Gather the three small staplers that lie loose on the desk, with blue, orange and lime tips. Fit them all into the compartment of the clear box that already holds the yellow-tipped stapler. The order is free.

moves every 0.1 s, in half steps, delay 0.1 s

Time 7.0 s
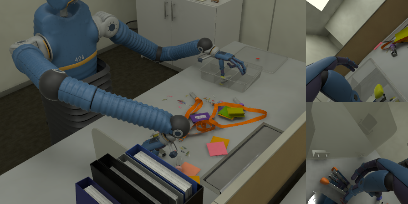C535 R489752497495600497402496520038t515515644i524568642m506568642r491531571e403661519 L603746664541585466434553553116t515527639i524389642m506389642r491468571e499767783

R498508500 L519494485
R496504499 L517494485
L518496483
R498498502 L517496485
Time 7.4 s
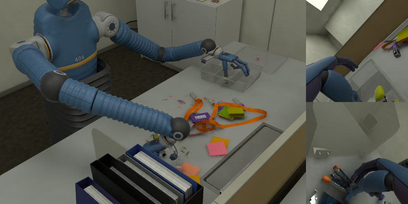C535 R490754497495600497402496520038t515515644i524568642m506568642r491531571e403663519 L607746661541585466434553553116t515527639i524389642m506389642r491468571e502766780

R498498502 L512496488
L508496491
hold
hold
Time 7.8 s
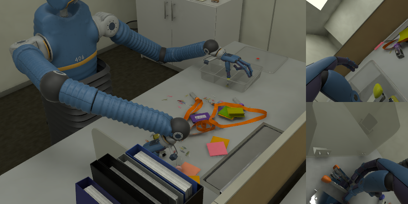C535 R490754497495600497402496520038t515515644i524568642m506568642r491531571e403663519 L610746659541585466434553553116t515528638i524389642m506389642r491468571e505765777

L498494500500500498500
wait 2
R498498500t499504500i500497500m500497500 L496486501t500496502i500504500m500504500
R498500500t499507500i500494500m500494500 L493472503t500493503i500507500m500507500
Rt500510500i500491500m500491500 L491448504t500493502i500510500m500510500
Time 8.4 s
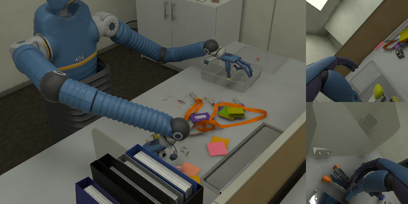C535 R490754497495600497402496520037t515516644i524567642m506568642r491531571e403663519 L610745658541585467434553553116t515527639i524390642m506390642r491468571e505765777

Rt500505500i500490500m500490500 L489432506t500502499i500510500m500510500
Ri500500499m500501500 L476426499500504500500i500510500m500511500
Rt501506500i499499498m500501498r500500498 L461432489498508502500i500510500m500511500
R498494500t501511501i499499498m500501498r500500496 L440440472495512503500i500511500m500511500
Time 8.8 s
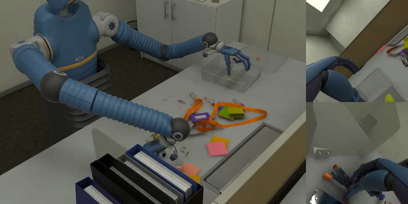C535 R490754497495600497402496520024t514521644i524561643m506559642r491531571e403663519 L608733659541585466435553554107t515525639i524403642m506403642r491468571e509760778

R498484500t501507501 L420448458495518503500t500495502i499500500m501500500
R496468501t500503500i500495499m500498500r500500496 L404456449493524505500t500488504i500501500m500501500r500500499
R495454503500500498500t500503500i499494499m500497500r500501496 L396458445491526504500t500493502i500502500m500502500r500500499
R498448510503496496500 L393462443491526504500t500493501m500505500r500501500
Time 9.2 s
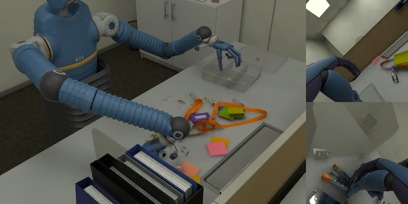C535 R490752497495600497402496520022t515525645i524563642m506562641r491532566e403662519 L592723651535584458440554559098t515522641i523409642m506409642r491468571e512757778

R504448523509488494500t500506500r500501497 L393466441491526504500t500495500i500505500m500505500r500500501
R508456544516476489500r500501497e490476500 L394472439491526506500t500493502i500504500
R512466565523466484500t501507500m500498499r500501497 L394476439491528506500t500489499m500502500e506514469
R516472585530456479500i500495499m500497499r500501497 L391480440491528506500t500491499e505518464
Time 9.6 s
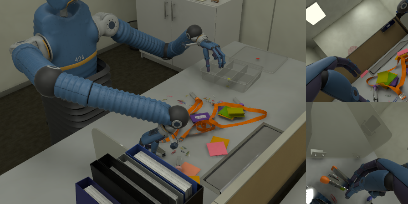C535 R491742502500600503401500511022t514524645i523562642m506560641r491533562e399656518 L570717637524582448450556566085t515515643i524415642m506415642r491469571e513758775

R520484598535450476500t501508500r500501497 L391492440491528506500e503524462
R525480603536446474500t500509500i499494498m500496499r500502498 L396492439491526504500t500497500e502524460
R525480605536446474500i499494498 L397496442491526504500t500496501e500526457
R526482609537446475500t500510500i499493498 L410500448493522505500t500498501i500501500m500501500r500500499
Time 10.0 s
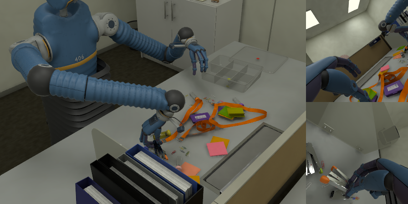C535 R496738523510595528404517478021t515525645i524562642m506560641r491535558e394654516 L548714624510579440461559571075t515506642i524416642m506416642r491469571e514762767

R529480612538448473500m500496498 L428502460493518505500t500495502i500503500m500503500r500500498
R531480614538448473500e512528500 L452500472495512503500t500498500i500499500m500501500r500500499
R533478616537446475500 L474498487498508502500i500501500m500501500
R534478619537446475500 L489498496i500498500m500498500r500500501
